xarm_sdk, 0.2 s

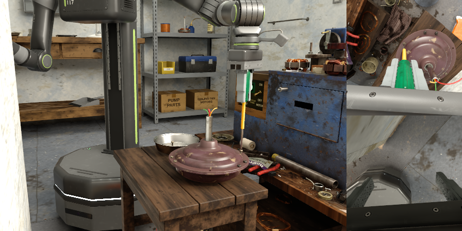R 424 -235 624, 0 0 -100, 0 -100 0, 110. L 401 686 657, 0 0 -100, 96 -27 0, 20. Camera 1217 816 778, -91 -36 -21, -37 93 0
right.set_servo_cartesian([424.1, -234.6, 624.0, 179.9, 0.1, 0.0])
right.set_gripper_position(850)
left.set_servo_cartesian([401.0, 686.3, 656.9, -179.9, -0.1, 74.6])
left.set_gripper_position(158)

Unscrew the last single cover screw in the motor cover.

right.set_servo_cartesian([424.3, -234.3, 624.0, 179.8, 0.1, 0.0])
left.set_servo_cartesian([401.3, 687.0, 654.6, -179.8, -0.1, 104.1])
left.set_gripper_position(0)
